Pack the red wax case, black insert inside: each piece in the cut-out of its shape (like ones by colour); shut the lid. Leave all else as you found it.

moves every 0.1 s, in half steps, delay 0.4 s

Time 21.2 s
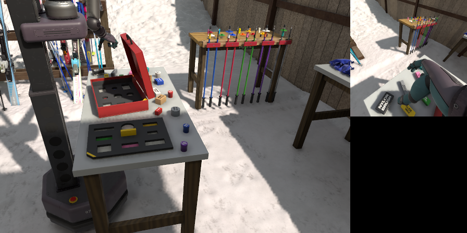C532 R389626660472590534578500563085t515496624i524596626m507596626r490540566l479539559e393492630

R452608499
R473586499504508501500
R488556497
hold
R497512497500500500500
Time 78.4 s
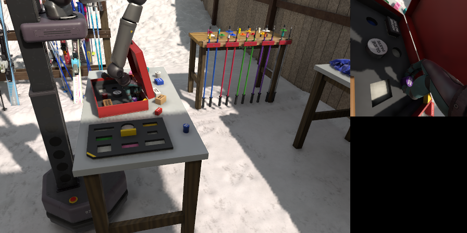C532 R447664556515599494540499592022t515527624i524564625m506564625r490543555l478542551e458531544

R498492499t500497500i500503500m500503500
R498482499t500495500i500505500m500505500
R497472503t500487500i500514500m500515500r500498504l500498504
R489464518500498500500t500490500i500512500m500512500l500499503
R474462538r500498507l501498506
R455462568500494500500i500502500
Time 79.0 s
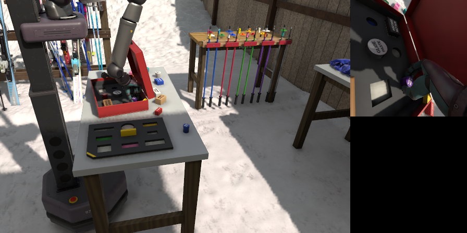C532 R447664556515599494540499592026t515525624i524566625m506566625r490543555l478542551e458530544

R439464595500494500500r500500502l500500503
R425466616500492500500r500500502l500500502
R418468626500490500500r500500502l500500502
R414472631500490500500l501499502
R414474633500490500500r500500502
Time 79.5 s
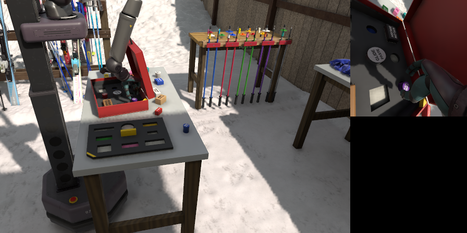C532 R445658559515599494540499592050t515514624i524579625m506579625r490541561l478540555e458525547

R414478633500490500500
R415478636500490500500r500499501
R417476636500490500500
R422474640500490500500
R430470642500490500500
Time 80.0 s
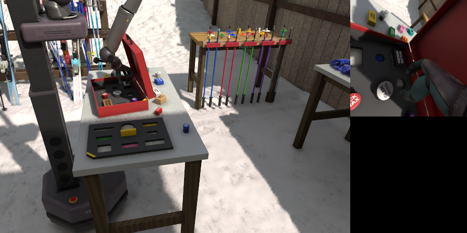C532 R430652584516599495534499594051t515514624i524579625m506579625r490541565l479539559e458525563

R439466645500492500500
R453462647
R470456647500496500500e446440584
R493448646
R517442642502500501500
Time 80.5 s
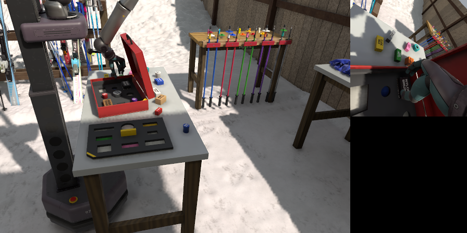C532 R417648607516599496529500596051t515514624i524579625m506579625r490540566l479539559e454525586

R545438634502502501500
R568438624502504501500
R594442608500506500500e472424496
R613450593e483440487
R632464569
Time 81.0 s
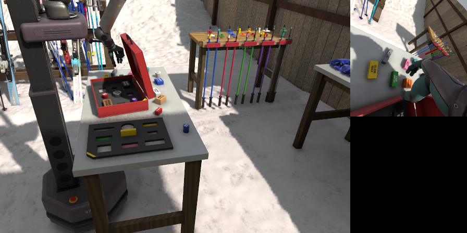C532 R411640638516599496525500597051t515514624i524579625m506579625r490540566l479539559e444514602

R647480547
R655496524502502499500
R658512506
R656528495501500498500
R647546488
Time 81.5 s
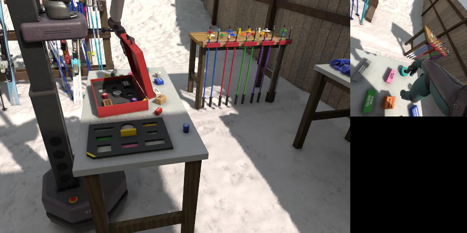C532 R426631657516599495528500596051t515514624i524579625m506579625r490540566l479539559e438500602

R630566483501498498500
R607584481500496500500
R578602483
R554612486
R530606490
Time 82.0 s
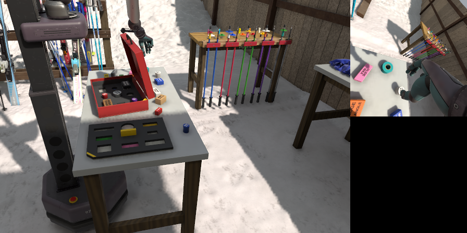C532 R457633661516599495529500596051t515514624i524579625m506579625r490540566l479539559e445504595

R514590494e515600484
R506558495
R501532498501500498500
hold
hold
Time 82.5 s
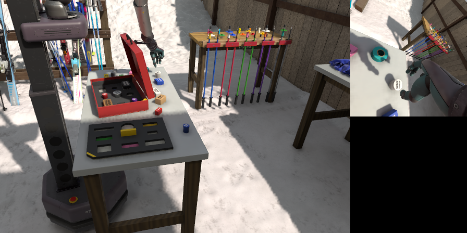C532 R473649659516599495527501596051t515514624i524579625m506579625r490540566l479539559e452524589

hold
R499498498
hold
hold
hold
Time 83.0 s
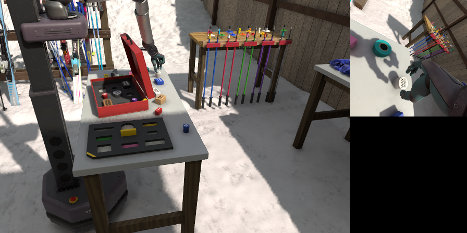C532 R474659659517598495527500596051t515514624i524579625m506579625r490540566l479539559e453532588

hold
R499496496
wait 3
R501498498
hold
hold
R499512498
R499526498
R499538498
R501540496
R499532496
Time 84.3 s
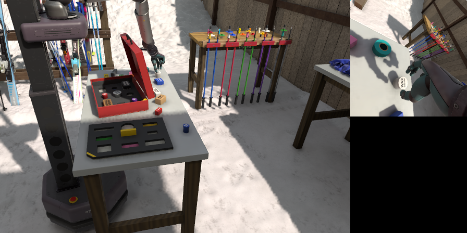C532 R474659659517598495527500596051t515514624i524579625m506579625r490540566l479539559e453532587

hold
hold
hold
hold
hold
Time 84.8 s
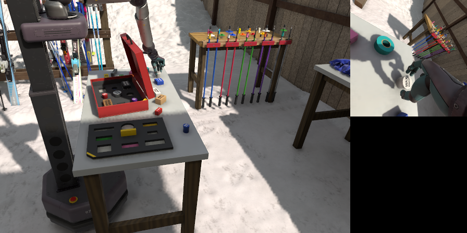C532 R474665659517598495527500596051t515514624i524579625m506579625r490540566l479539559e453538587

Rt500505500i500495500m500495500
hold
Ri500495500
Rt500504500i500496500m500496500
Ri500496500m500496500
Rt500503500i500496500m500496500
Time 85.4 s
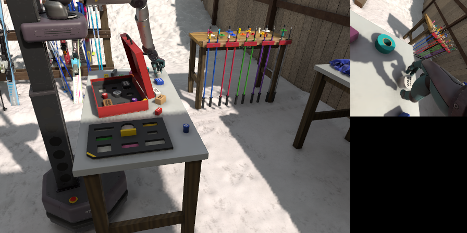C532 R474666658517598495527500596046t515516624i524577625m506577625r490540566l479539559e453539587

Rt500503500i500496500m500496500
Rt500504500i500496500m500496500
Rt500499500i500501500m500496500
Rt500504500i499498500m500499500
Rt501512498i499495499m500496498r500500498l500501498
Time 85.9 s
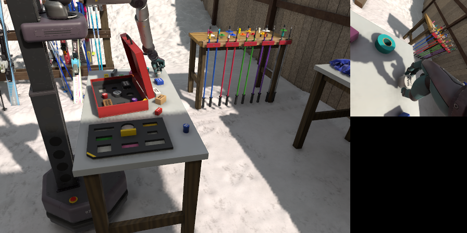C532 R474666658517598495527500596035t515520624i524570625m506571625r490540566l479539559e453539587

Rt502520496i499491498m500493497r500500497l501500497
R498490499t502520495i499491498m500492497
R498472499t501520495i499489497m500490497r500500497l501500497
R490450505r500500497
R478430512500498500500l500500498
R453416526500496500500r500500497l500500498
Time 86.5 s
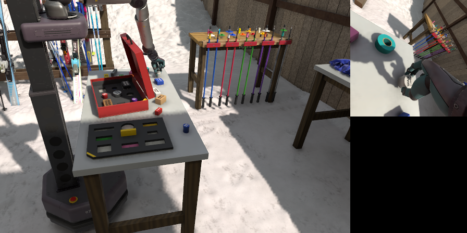C532 R474666658517598495527500596032t515522624i524569625m506569625r490540564l479539557e453539587

R430406540500494500500
R406406550500492500500r500501497l500501498
R387416551500488500500
R370432546500482500500
R356448536500478500500r499501499l500501499e459448548
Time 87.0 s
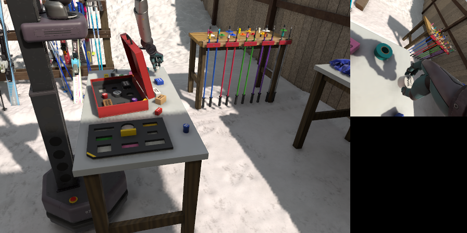C532 R470656661517598495526500597031t515522624i524569625m506569625r490540560l479539554e453530589

R349464525500474500500
R344476515500470500500
R345484497500466500500t502520495r500501499l500501499
R347486474500464500500
R355486448500460500500
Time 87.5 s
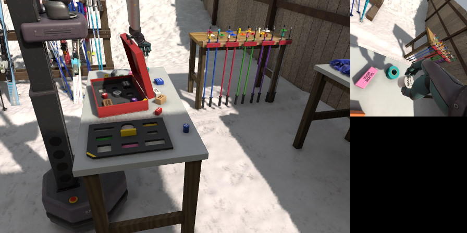C532 R448642670517598497516500599031t515522624i524569625m506569625r490541557l478541552e445514600

R368484418499460502500e515496477
R387486394499460502500e529500458
R407486375499462502500
R432492362502468501500
R456498350502478501500
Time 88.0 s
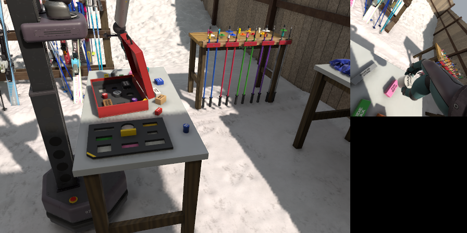C532 R420639668518598501494500600031t515522624i524569625m506569625r490542556l478542551e440510606

R484506346
R510514345499500502500
R531522349499510502500e553536367
R549528354499518502500e546538355
R563532360500526500500e539536343
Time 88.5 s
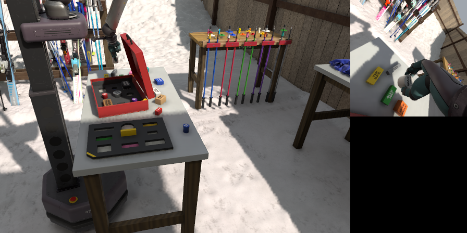C532 R405638644517598505473500596031t515522624i524569625m506569625r490542556l478542551e447511595

R574536365500530500500e526534339
R581538371500534500500e513530339
R585540373498534499500e501524340
R586542375498536499500e491520345
R586546375498534499500e480522353
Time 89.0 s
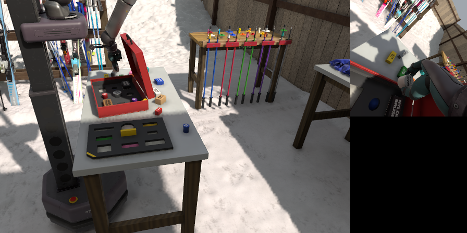C532 R413642617517598504481500598031t515522624i524569625m506569625r490542556l478542551e457517571

R581546386500532500500
R568546401500528500500
R550544427500522500500
R530544453
R517536476
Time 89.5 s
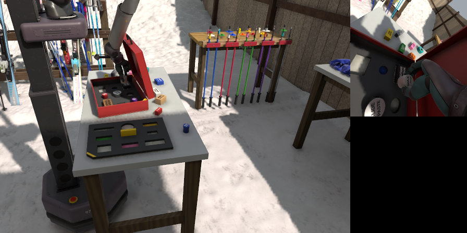C532 R429650593517598500503500600031t515522624i524569625m506569625r490542556l478542551e457522541

hold
hold
hold
hold
R498500499
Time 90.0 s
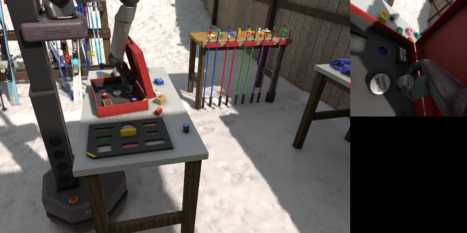C532 R437658581517598498515500599031t515522624i524569625m506569625r490542556l478542551e453528526

hold
hold
hold
hold
R498500501
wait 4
R498508499501500502500
R498516499501500504500
R500524500
R500526500
hold
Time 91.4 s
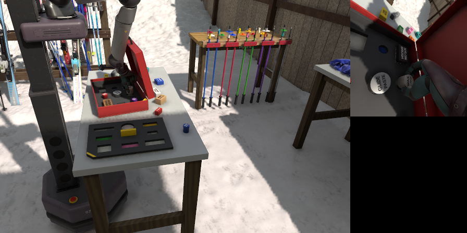C532 R437660581517598498515500599031t515522624i524569625m506569625r490542556l478542551e454529526

R498512499
hold
hold
hold
hold
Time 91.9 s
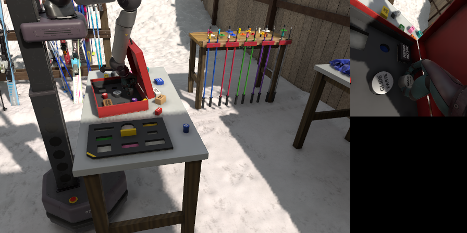C532 R437663581515599498515500599031t515522624i524569625m506569625r490542556l478542551e453533525

R498498499t501510498i499495499m500495499
R498496499t501500500i500499500m500499500
R498494499t500498500i500502500m500502500
R498492499t500496500i500504500m500504500
R498482499t499495500i500508500m500508500r500499502l500499501
R499472498500502500500m500507500r500497503l501497503
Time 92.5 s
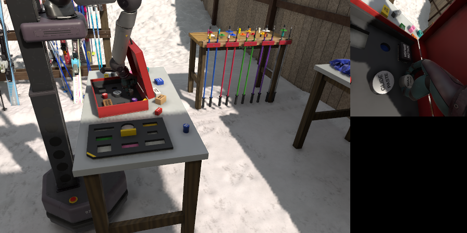C532 R438664581515599498515500599032t515522624i524569625m506569625r490542556l478542551e453533525

R499464489t500498500i500504500r500499506l500499504
R501458475500506500500l500499503
R501454446502512501500r500500504l500501504
R504452416501518502500r500500502l501499504e452446413
R506454385501524502500r500500502l501499504e434444391
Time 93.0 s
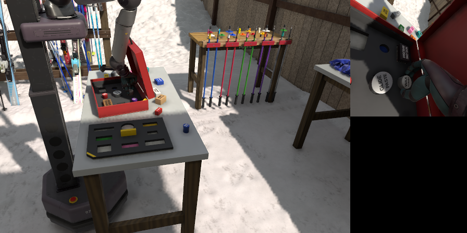C532 R438661581515599498515500599046t515516624i524577625m506577625r490540558l478540553e453531525

R507460367501528502500r500500502e419440379
R511466355499530502500r500500502e409446384
R514470352501532502500r500500502e404448393
R522474350501534504500e410450414
R533478351501536504500
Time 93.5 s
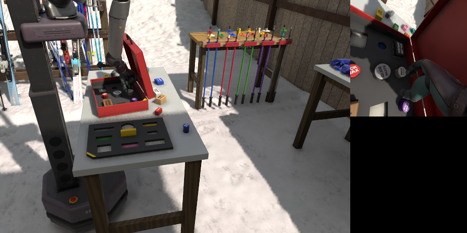C532 R438654571514599497523499597046t515516624i524577625m506578625r490540564l479539558e448522515

R552484357501536504500
R570488366501536504500
R592494383501536504500
R609500398503534505500
R623504413503534505500
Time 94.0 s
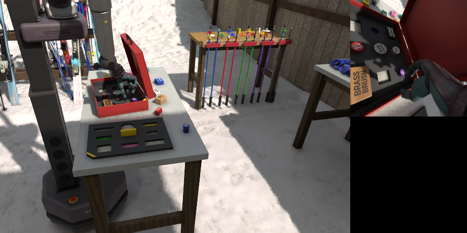C532 R442648543512599495543499590046t515516624i524577625m506578625r490540566l479539559e431512495

R631506421503534505500e535516529
R637508429505534506500
R638508432505532504500
R639510436505530504500
R641512439505528504500
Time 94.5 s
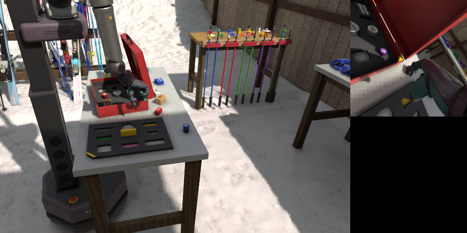C532 R461648519507600495564500577046t515516624i524577625m506578625r490540566l479539559e430509496

R642512441505528504500
R641514443505526504500
R638516446503524503500
R631520450504520501500
R607522460502516501500
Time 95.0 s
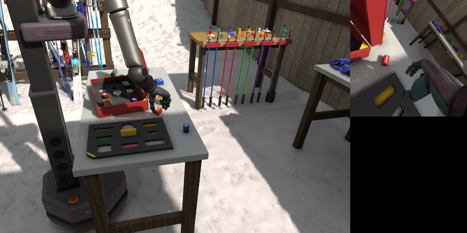C532 R487650506502600497578500563046t515516624i524577625m506578625r490540566l479539559e439515503

R581526471502512501500
R551532483500508500500
R528534489
R511528497
R502516499e495524494
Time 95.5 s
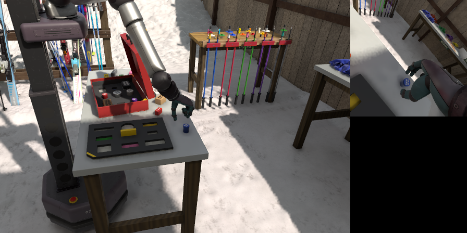C532 R512654496500600500586500552046t515516624i524577625m506578625r490540566l479539559e447531512

hold
hold
hold
hold
hold
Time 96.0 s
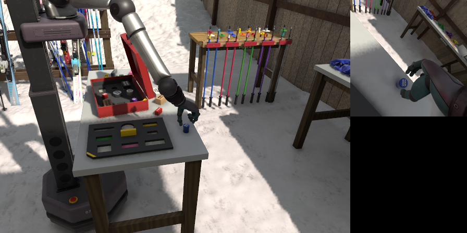C532 R517659495500600500587500550046t515516624i524577625m506578625r490540566l479539559e448542514

R498512501t500503500i499498500m500499500
R498524501t500509499i499495499m500496499r500500498l500500499
R496538501t500504500i500498500m500498500r500500499l500501500
R496538501t500510499i500495500m500494499r500500498l500501498
R496530501t500497500i500500501m500499500r500500501l500500501
R498516499
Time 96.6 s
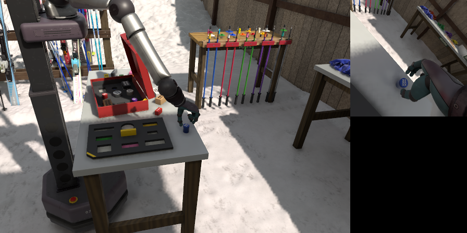C532 R517660495500600500587500549045t515517624i524576625m506577625r490540566l479539559e447542513

Ri500502500
hold
hold
hold
hold
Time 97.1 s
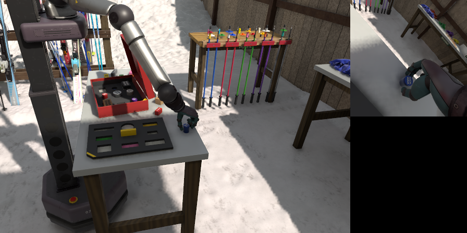C532 R517666495500600500587500549038t515520624i523573626m506574625r490540566l478539560e446550514

hold
hold
R497496503
hold
hold
R498498501
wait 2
Rt500504501i500495500m500496501
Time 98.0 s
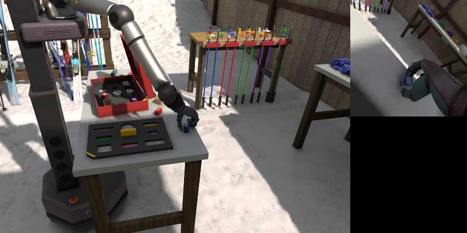C532 R517666495500600500587500549040t515519624i523574625m506574625r490540566l478539560e446550514

hold
Rt500505500i500495500m500496500
Rt500505500i500495500m500494500
Rt500505500i500495500m500494500
Rt500504500i500495500
Rt499500500i500494500m500494500
Rt500507498i500497499m500497498l501500499
Rt501516496i499494498m500494497r500500497l501500497
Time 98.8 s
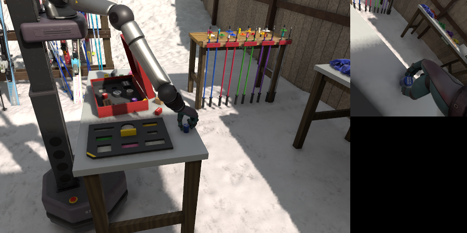C532 R517666495500600500587500549031t515523625i523569625m506570625r490540566l478539560e446550514

Rt502524493i499493497m500493496
R496490501t502521493i499492497r500500497
R495476503t502521494i499490497m500490496r500500497l501500497
R483464508500496500500t502519494i498489497
R465456515500492500500m499489496r500500497
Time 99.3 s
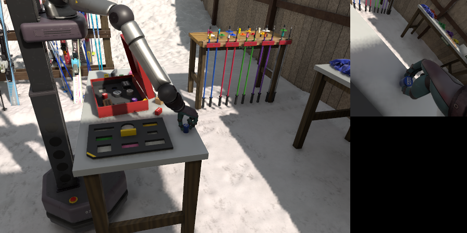C532 R517666495500600500587500549024t515526624i524565625m506565625r490540565l479539559e446550514

R434456527500486500500r500500497l500500498
R403456541500478500500
R376458554500472500500e478390462
R361460562502468501500r500501498l500501498e470396460
R354462566502468501500
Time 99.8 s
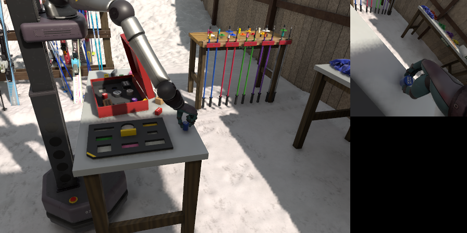C532 R515662495500600500586500551022t515528624i524565625m506565625r490540561l479539555e447544513

R351464567502470501500
R351466569502474501500r499501499l500501499
R351468569500476500500
R352468572500482500500e451440461
R354468574r500502499l500501500e446446457
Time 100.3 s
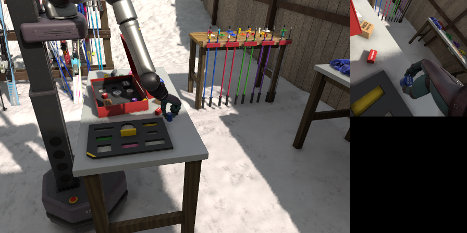C532 R497656503500600499578500562022t516528624i524565625m506565625r490540558l479540552e444524507

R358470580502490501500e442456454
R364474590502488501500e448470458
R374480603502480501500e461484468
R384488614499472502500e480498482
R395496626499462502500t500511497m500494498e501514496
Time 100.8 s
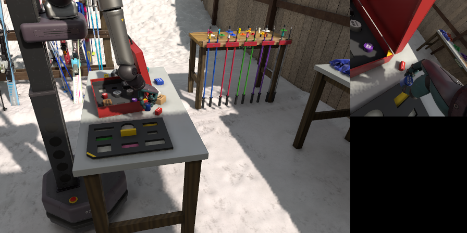C532 R467649517501600499567500574022t516528624i524565625m506565625r490542556l478541551e435511500

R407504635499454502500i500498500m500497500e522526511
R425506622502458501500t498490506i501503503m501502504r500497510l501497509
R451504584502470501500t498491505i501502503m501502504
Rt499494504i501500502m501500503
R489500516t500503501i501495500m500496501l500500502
